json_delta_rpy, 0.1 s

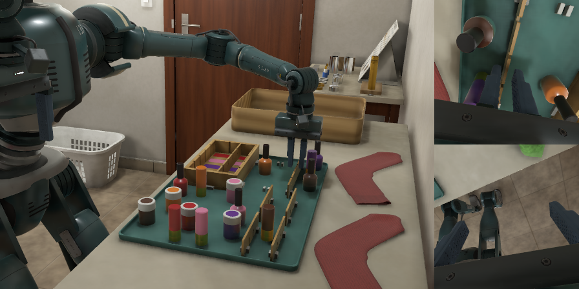R 310 -301 270, 0 0 -100, 0 -100 0, 110. L 526 362 55, 0 0 -100, -99 -17 0, 16. Base. Camera 886 -786 520, -43 84 -33, 89 46 2

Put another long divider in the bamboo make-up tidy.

{"left": {"position": {"x": 0.7, "y": 0.4, "z": -6.7}, "grip": 0.00}}
